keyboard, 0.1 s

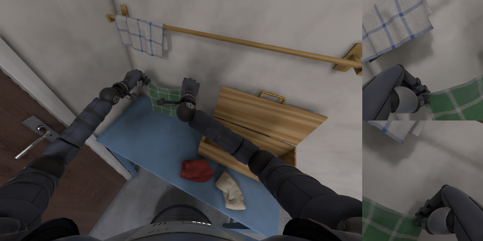R 22 436 538, -2 71 70, 20 -68 70, 0, tips 14 40 125, 20 52 126, 3 51 126, -12 47 121, -28 49 109. L -176 437 593, 38 71 59, -20 69 -70, 0, tips 16 -45 124, 22 -55 127, 4 -47 126, -13 -47 122, -28 -49 109. Base. Head 0 52. Camera 719, 0 79 61, 100 0 0

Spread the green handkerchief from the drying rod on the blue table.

R> a1 f5 w6 L> a1 f5 w5 k1
